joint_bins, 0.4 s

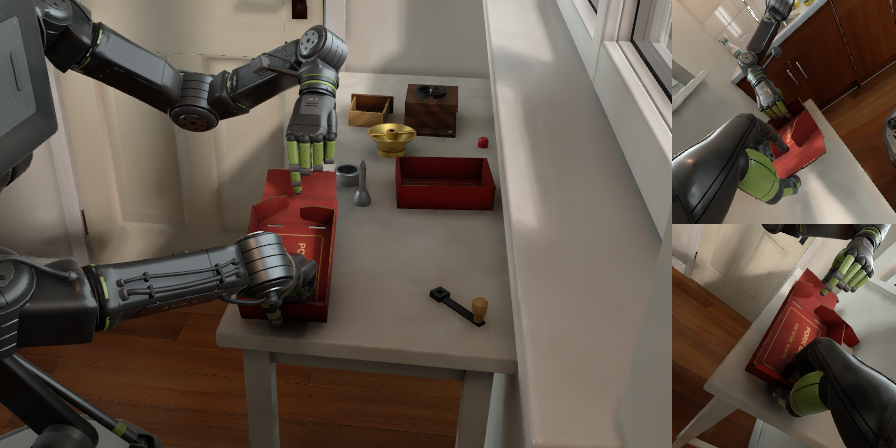R joints 67 34 -83 78 115 -52 -65, 495 -50 17, 0 19 -98, -2 98 19, 0, tips 16 39 123, 17 56 123, 7 45 62, -10 43 56, -22 42 51. L joints 43 30 -19 89 86 -97 -55, 484 166 117, 0 -18 -98, -4 98 -18, 22, tips 15 -21 124, 15 -73 125, 6 -44 74, -10 -41 66, -21 -39 59. Torso joints 391. Base. Camera 720 -895 663, -14 85 -50, 99 17 0

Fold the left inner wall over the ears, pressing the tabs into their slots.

131 128 129 130 127 126 132 0 127 123 129 128 132 129 128 128 128 128 128 128 128 128 128 119 130 128 119 126 134 111 58 128 128 128 128 128 128 128 128 128 128 128 128 128 128 128 128 128 128 128
